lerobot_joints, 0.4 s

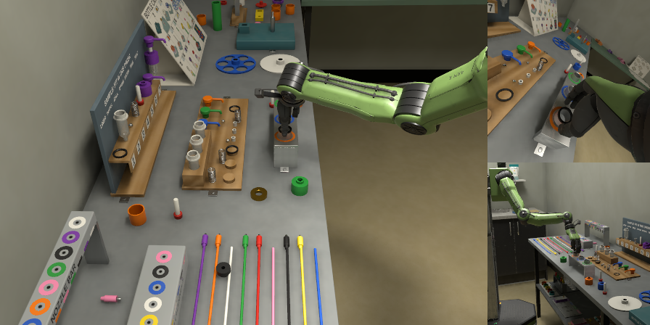R joints 21 37 69 -79 71, 502 -556 114, 2 0 -100, 15 -99 0, 43, tips 15 18 124, 24 76 126, 6 76 126, -10 40 64. Torso joints 815. Base. Camera 333 531 857, 20 -76 -62, -97 -24 -3
{"j1.pos": 20.9, "j2.pos": 37.3, "j3.pos": 68.6, "j4.pos": -79.2, "j5.pos": 71.0, "grip.pos": 44, "thumb_x.pos": 15.2, "thumb_y.pos": 18.2, "thumb_z.pos": 124.4, "index_x.pos": 23.9, "index_y.pos": 76.0, "index_z.pos": 125.8, "middle_x.pos": 6.3, "middle_y.pos": 75.7, "middle_z.pos": 125.5, "ring_x.pos": -10.1, "ring_y.pos": 39.8, "ring_z.pos": 64.2, "t1.pos": 814.8, "forward.pos": 0.0, "left.pos": 0.0, "turn_left.pos": 0.0}

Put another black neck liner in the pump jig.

{"j1.pos": 18.7, "j2.pos": 35.8, "j3.pos": 83.8, "j4.pos": -89.4, "j5.pos": 67.2, "grip.pos": 46, "thumb_x.pos": 15.2, "thumb_y.pos": 17.1, "thumb_z.pos": 124.4, "index_x.pos": 23.9, "index_y.pos": 76.9, "index_z.pos": 125.8, "middle_x.pos": 6.3, "middle_y.pos": 76.7, "middle_z.pos": 125.5, "ring_x.pos": -10.1, "ring_y.pos": 40.2, "ring_z.pos": 66.1, "t1.pos": 814.8, "forward.pos": -0.1, "left.pos": 0.0, "turn_left.pos": 0.0}
